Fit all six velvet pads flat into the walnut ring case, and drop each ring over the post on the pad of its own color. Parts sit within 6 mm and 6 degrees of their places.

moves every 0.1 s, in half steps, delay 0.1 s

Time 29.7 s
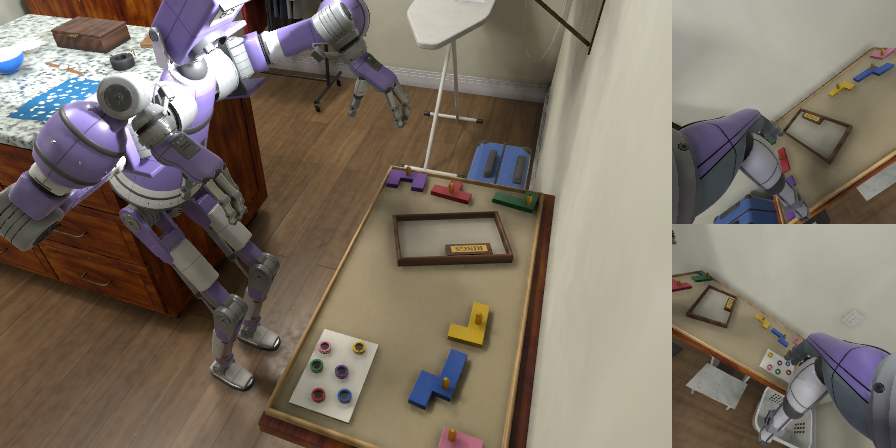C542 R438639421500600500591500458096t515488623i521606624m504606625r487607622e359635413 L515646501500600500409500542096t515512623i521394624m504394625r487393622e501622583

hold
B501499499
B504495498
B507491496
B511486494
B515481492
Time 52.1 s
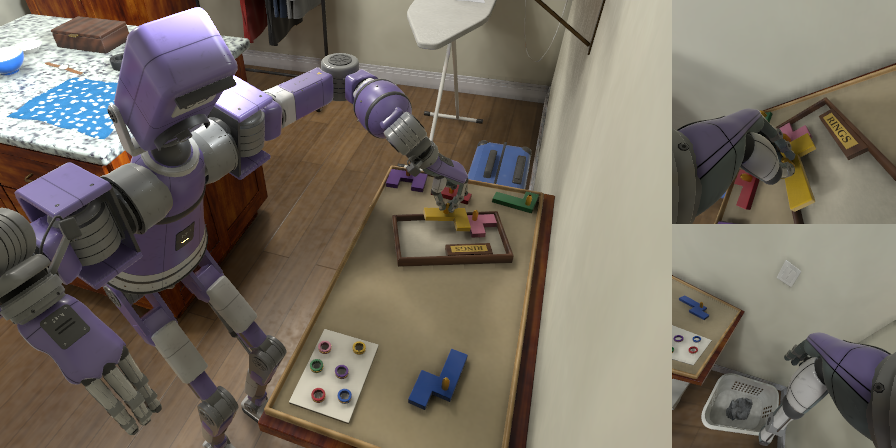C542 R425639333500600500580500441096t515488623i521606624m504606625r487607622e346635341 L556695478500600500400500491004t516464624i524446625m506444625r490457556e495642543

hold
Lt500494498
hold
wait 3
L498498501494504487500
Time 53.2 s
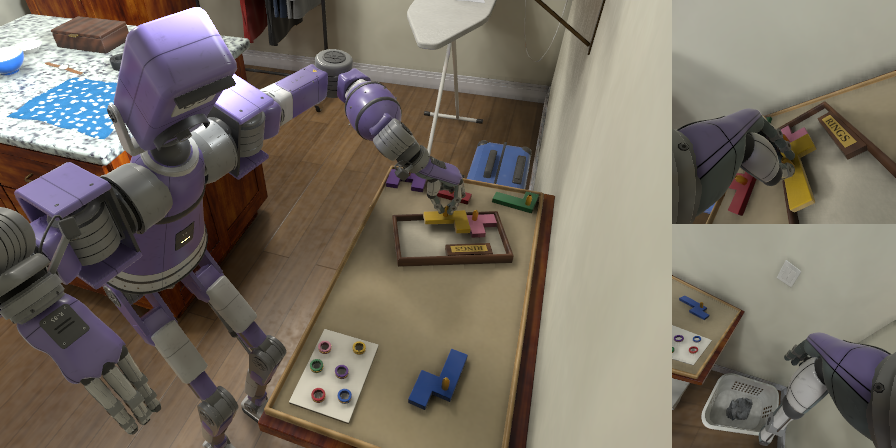C542 R425639334500600500580500441096t515488623i521606624m504606625r487607622e346635341 L555696478512599494401511495004t516464624i524446625m506444625r490457557e491641547

L507518505
L505512506
L504506505
L503504501
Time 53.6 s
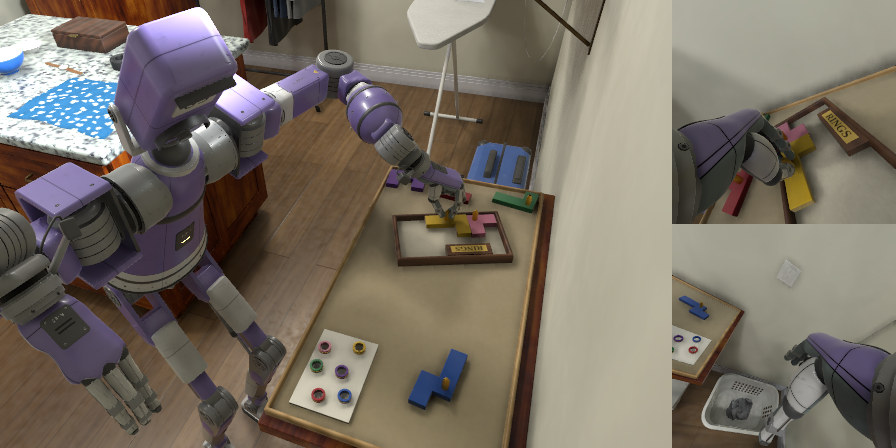C542 R425639333500600500580500441096t515488623i521606624m504606625r487607622e346635341 L557699479511599494401511495004t516464624i524446625m506444625r490457557e491641547

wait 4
Lt500497499i500501500m500502499
L500502500t500499500i500501500m500501500
Lt500501500i500499500m500499500
Lt500502500i500498500m500498500
Lt500502500i500497500m500497500
L500498500t500503500i500497500m500497500
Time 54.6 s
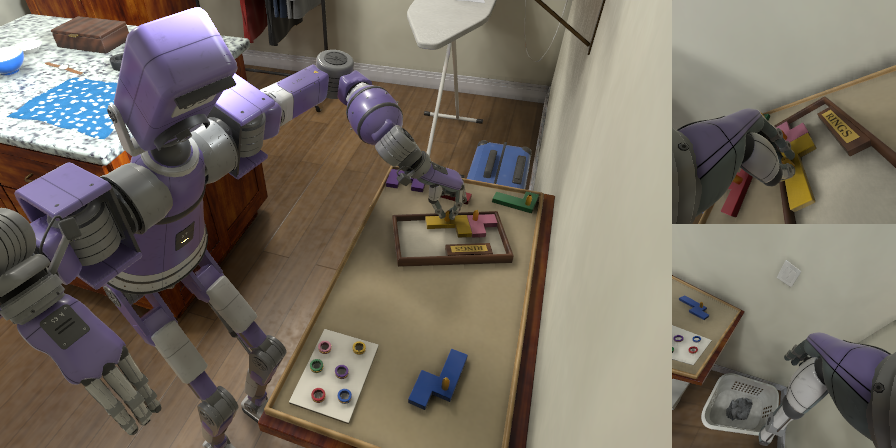C542 R425639333500600500580500441096t515488623i521606624m504606625r487607622e346635341 L557700479512599494401511495008t516466624i525445625m506442625r490457557e491641547

L500484500t500505500i500492500m500494500r500501503
L499468503500502500500t500503500r500501505
L495454513500508500500i499494500r500501505
L490448529503518501500r500501505e463492529
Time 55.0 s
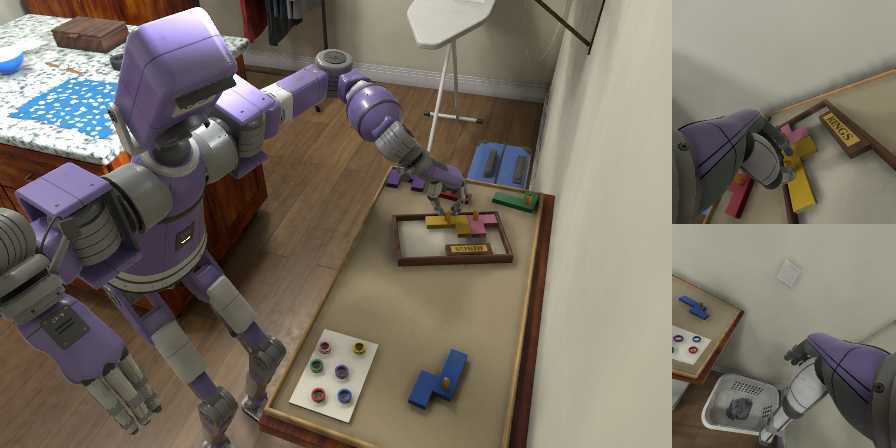C542 R425639333500600500580500441096t515488623i521606624m504606625r487607622e346635341 L556695479511599494401511496018t515470624i525437625m506437625r490458560e489640548

L481462556506534504500r500501504e431494547
L471484578509550505500r500501504e406488554
L467496592508558503500e400480546
L466500594506560504500e407480536
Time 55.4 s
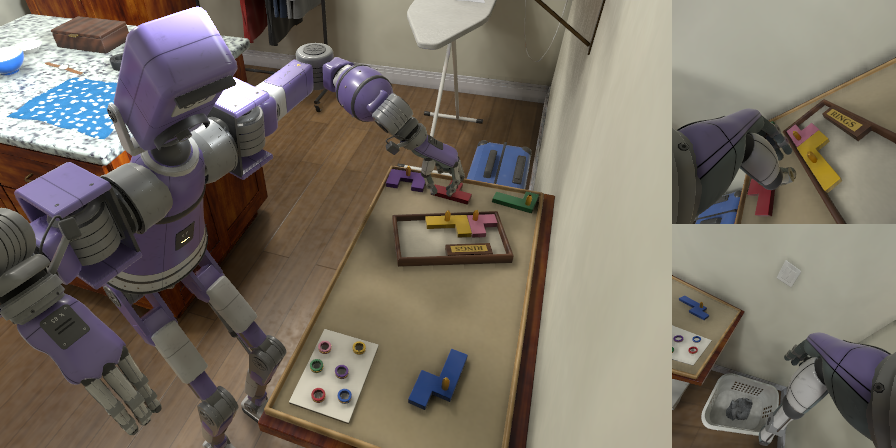C542 R425639333500600500580500441096t515488623i521606624m504606625r487607622e346635341 L551689493508600496403508525020t515470624i524436625m506436625r490460565e471637559

L469498593506558504500e424490526
L472498589506556504500e447500515
L471502592507558505500e462514509
L469504588505558506500e480522505
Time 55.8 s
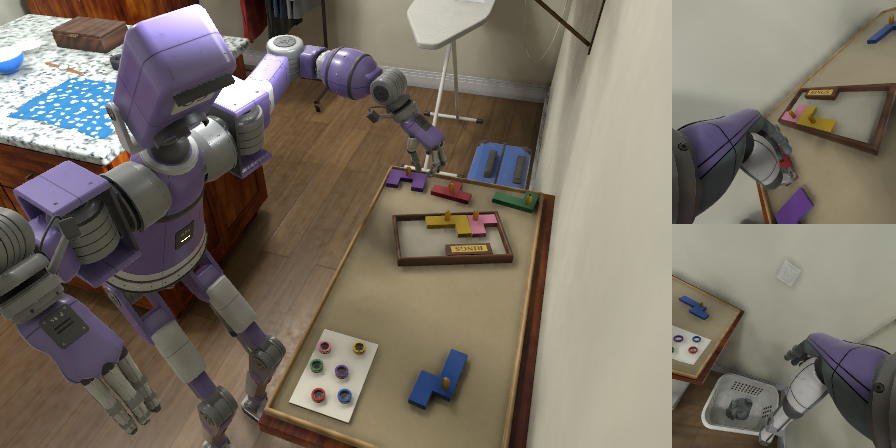C542 R425639333500600500580500441096t515488623i521606624m504606625r487607622e346635341 L545689513504600498423504563020t515470624i524436625m506436625r490460566e458637563

L473512573503550505500e490520503
L478526555503538505500e500518500
L485530534504524503500
L495526513503510501500
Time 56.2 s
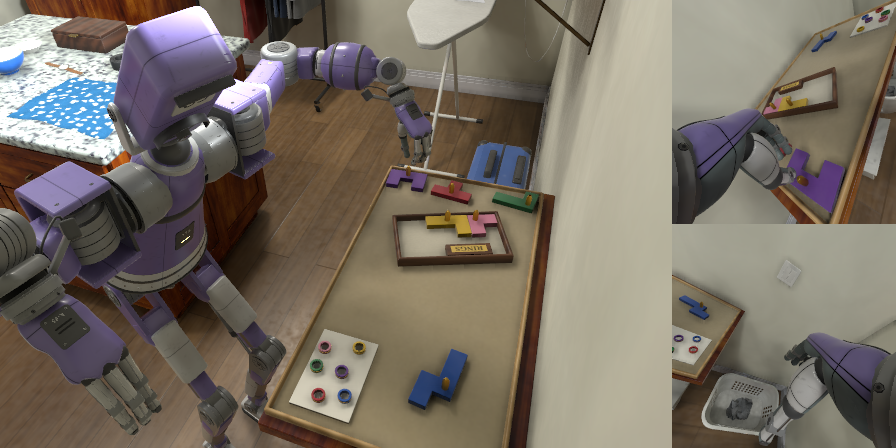C542 R425639333500600500580500441096t515488623i521606624m504606625r487607622e346635341 L539692528500600499447501585020t515470624i524436625m506436625r490460566e457641563

L499516503
L500506500
hold
hold
